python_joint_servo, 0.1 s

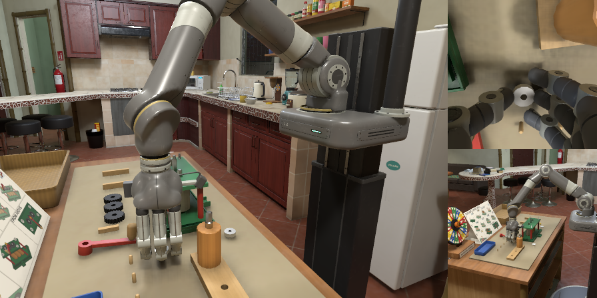R joints 9 52 27 97 -46 46 -51, 618 108 49, -1 0 -100, 27 96 0, 23, tips 0 -23 175, 30 16 177, 0 24 179, -30 14 177. Torso joints 853. Base. Camera 754 646 412, -46 -85 -26, -88 47 0
arm.servo_j([0.158, 0.907, 0.466, 1.697, -0.799, 0.802, -0.890])
arm.gripper.move(0.023)
arm.move_thumb(0.000, -0.023, 0.175)
arm.move_index(0.030, 0.016, 0.177)
arm.move_middle(0.000, 0.024, 0.179)
arm.move_ring(-0.030, 0.014, 0.177)
torso.move(0.853)
base.move(0.000, 0.000, 0.000)

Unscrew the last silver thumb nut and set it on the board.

arm.servo_j([0.152, 0.923, 0.455, 1.699, -0.804, 0.775, -0.874])
arm.gripper.move(0.008)
arm.move_thumb(0.000, -0.019, 0.175)
arm.move_middle(0.000, 0.018, 0.177)
arm.move_ring(-0.030, 0.013, 0.177)
